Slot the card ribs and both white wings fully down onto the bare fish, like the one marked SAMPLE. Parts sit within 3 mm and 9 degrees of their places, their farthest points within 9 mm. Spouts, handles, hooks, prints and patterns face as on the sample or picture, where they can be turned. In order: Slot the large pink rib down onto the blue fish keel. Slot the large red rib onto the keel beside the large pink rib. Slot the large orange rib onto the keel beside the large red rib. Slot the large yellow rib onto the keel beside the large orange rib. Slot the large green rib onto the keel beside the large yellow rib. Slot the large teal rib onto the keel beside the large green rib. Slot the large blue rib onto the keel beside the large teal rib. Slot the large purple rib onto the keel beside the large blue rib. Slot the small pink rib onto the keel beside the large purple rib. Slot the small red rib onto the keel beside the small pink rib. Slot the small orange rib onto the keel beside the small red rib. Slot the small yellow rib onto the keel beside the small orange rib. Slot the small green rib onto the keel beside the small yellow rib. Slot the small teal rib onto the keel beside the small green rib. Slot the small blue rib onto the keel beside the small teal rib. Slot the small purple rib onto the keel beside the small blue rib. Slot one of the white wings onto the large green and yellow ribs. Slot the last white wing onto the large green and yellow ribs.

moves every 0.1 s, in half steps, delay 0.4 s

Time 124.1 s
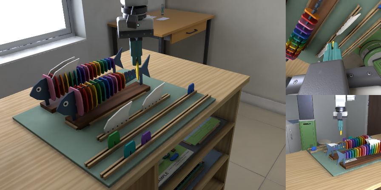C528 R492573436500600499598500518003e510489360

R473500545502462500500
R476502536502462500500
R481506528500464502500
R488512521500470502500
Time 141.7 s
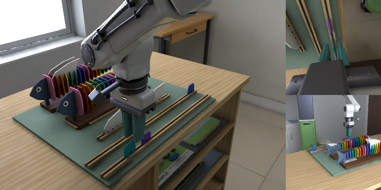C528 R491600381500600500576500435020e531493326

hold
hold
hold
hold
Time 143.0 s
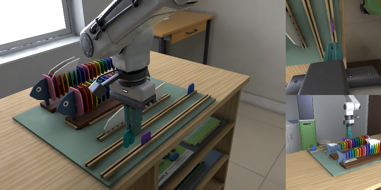C528 R491593382500600500579500439003e530489325

R493484580500462498500e460502554
R493496584500462500500e462510558
R493498584500464502500e463512562
R493500584500464500500
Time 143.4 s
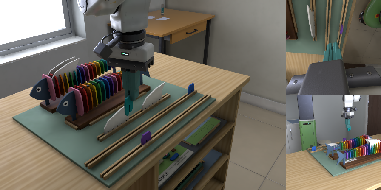C528 R490577394499600500593500462003e525481329

R493500584500462500500
R493500584500462500500
R493500584502462502500
R493500584502462502500e476510576
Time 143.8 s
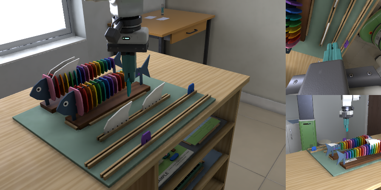C528 R489575409500600500599500486003e517483342

R493500584500464500500
R493498584500464500500
R493498582500462500500
R494498578500462500500
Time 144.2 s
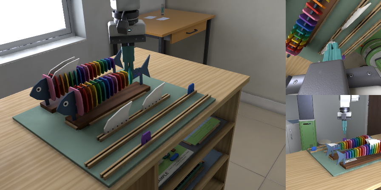C528 R487575430500600500598500518003e511487356

R494502574502462500500e494508570
R495506562502464502500
R495510550500464502500
R496516536500470500500
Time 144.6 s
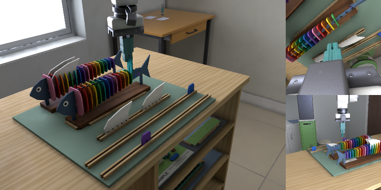C528 R485575448500600500589500545003e507489373

R500518522500476500500
R501510510
R500502504
hold
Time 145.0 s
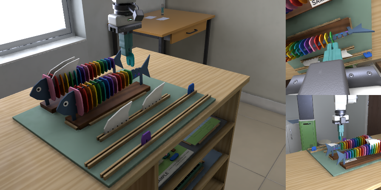C528 R484576461500600500576500565003e506492387

hold
hold
R500506498
R500512498502500498500
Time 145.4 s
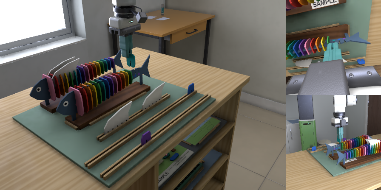C528 R484579465500600500566500575003e507494390

R500518500
R500522500500500500500
R502526500
R500528498
R500532498e503510508
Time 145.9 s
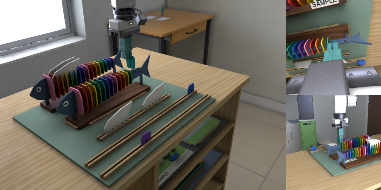C528 R484581465501600501566499575003e507495390

R500534500e505512509
R502530500
R502526498
R500522498
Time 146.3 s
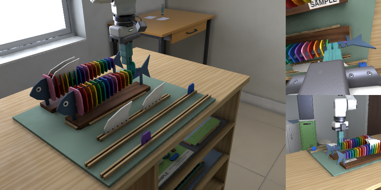C528 R484586465501600500566499575003e508498391

R500516500
R500510500
hold
hold
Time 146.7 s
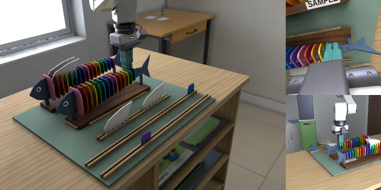C528 R484592465501600500566499575003e509500393

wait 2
R502504500
R502500500500500502510
R502500500500500500507
R502500500
hold
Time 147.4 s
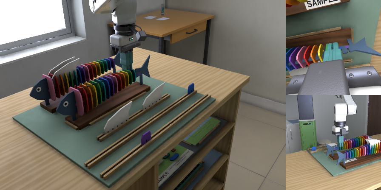C528 R484592465501600500566499575003e509501394

hold
hold
hold
hold
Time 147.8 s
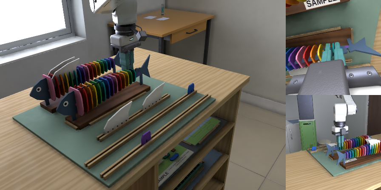C528 R484592465501600500566500575010e509501394

R500486500
R500472500
R502468500502504500500
R508474499500512500510
R514484498500524500500
R522492498500532500500e495486493
R533498495500536500500
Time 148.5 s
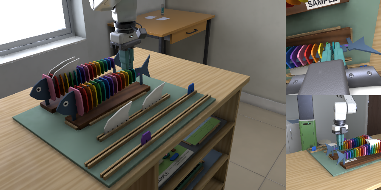C528 R484589465501600500566500575010e509500393

R541500496500538500500
R549500495500538500500
R555500496500538500500
R559500494500538500500
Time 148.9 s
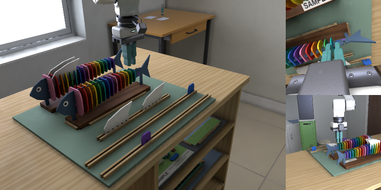C528 R487586465501600500577499564010e508497390

R561502493500538500500
R563506493500538500500e498492498
R563510495500538500500
R563514495500538500500
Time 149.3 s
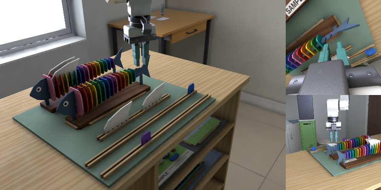C528 R497586464500600500592500539020e507496388

R563518493500538500500
R565520493500538500500
R563522495498538500500
R561522495498538500500
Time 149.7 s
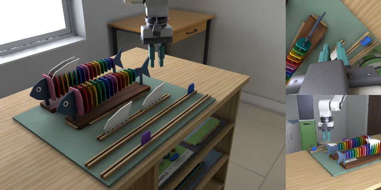C528 R510587463500600501599500511020e507495387

R559522494500536500500e502506518
R553522494500536500500e502504520
R547520495500538500500e502504520
R541516496500538500500
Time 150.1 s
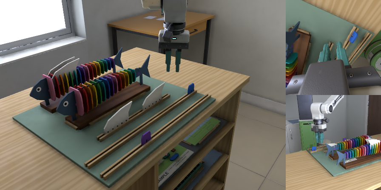C528 R524592461500600500598500483020e508497388

R533514495500536500500
R522510498500532500500
R514506500500524500500
R506500499500512500500
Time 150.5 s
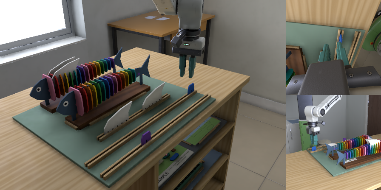C528 R536596460500600500590500456020e508499393

hold
R500500500
hold
hold
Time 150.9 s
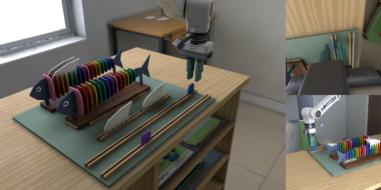C528 R541599460500600500577500436020e509499396

hold
R500508500
R500518500
R500524498
R500524498500500500480
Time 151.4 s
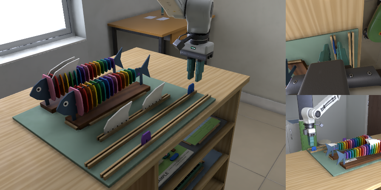C528 R541599460500600500576500435020e509499396

R500518500
R500510502
R500504500
hold
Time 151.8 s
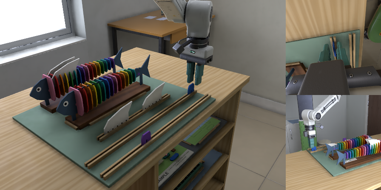C528 R541603459500600500576500435020e509501396

R500500500
hold
hold
hold
